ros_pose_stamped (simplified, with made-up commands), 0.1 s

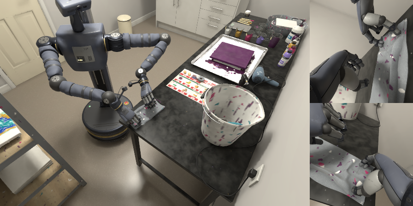R 524 302 17, -18 25 -95, 75 66 3, 63, tips 15 8 125, 24 85 126, 6 86 125, -10 41 66, -22 39 59. L 466 417 69, 47 46 -75, -88 28 -37, 36, tips 15 -21 124, 21 -72 125, 4 -72 125, -12 -73 122, -27 -75 109. Camera 1177 351 898, -66 8 -75, 12 99 0
right_pose: {position: {x: 0.5235, y: 0.3021, z: 0.0173}, orientation: {x: -0.406, y: -0.901, z: -0.079, w: 0.134}}
right_gripper: {position: 0.0631}
right_thumb: {thumb_x: 0.0153, thumb_y: 0.0076, thumb_z: 0.1246}
right_index: {index_x: 0.0238, index_y: 0.0852, index_z: 0.1256}
right_middle: {middle_x: 0.0062, middle_y: 0.0863, middle_z: 0.1252}
right_ring: {ring_x: -0.0097, ring_y: 0.0407, ring_z: 0.0662}
right_little: {little_x: -0.0216, little_y: 0.0392, little_z: 0.0592}
left_pose: {position: {x: 0.4662, y: 0.4168, z: 0.0689}, orientation: {x: -0.599, y: 0.720, z: 0.031, w: 0.349}}
left_gripper: {position: 0.0364}
left_thumb: {thumb_x: 0.0152, thumb_y: -0.0211, thumb_z: 0.1244}
left_index: {index_x: 0.0210, index_y: -0.0725, index_z: 0.1253}
left_middle: {middle_x: 0.0040, middle_y: -0.0725, middle_z: 0.1255}
left_ring: {ring_x: -0.0125, ring_y: -0.0725, ring_z: 0.1216}
left_little: {little_x: -0.0273, little_y: -0.0746, little_z: 0.1090}

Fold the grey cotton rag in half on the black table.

right_pose: {position: {x: 0.5236, y: 0.3024, z: 0.0211}, orientation: {x: -0.406, y: -0.901, z: -0.078, w: 0.134}}
right_thumb: {thumb_x: 0.0150, thumb_y: 0.0078, thumb_z: 0.1245}
right_index: {index_x: 0.0237, index_y: 0.0854, index_z: 0.1256}
right_middle: {middle_x: 0.0061, middle_y: 0.0857, middle_z: 0.1254}
right_ring: {ring_x: -0.0097, ring_y: 0.0407, ring_z: 0.0664}
right_little: {little_x: -0.0211, little_y: 0.0393, little_z: 0.0583}
left_pose: {position: {x: 0.4634, y: 0.4187, z: 0.0685}, orientation: {x: -0.613, y: 0.714, z: 0.028, w: 0.339}}
left_thumb: {thumb_x: 0.0148, thumb_y: -0.0210, thumb_z: 0.1242}
left_index: {index_x: 0.0211, index_y: -0.0732, index_z: 0.1251}
left_ring: {ring_x: -0.0124, ring_y: -0.0724, ring_z: 0.1212}
left_little: {little_x: -0.0276, little_y: -0.0742, little_z: 0.1091}
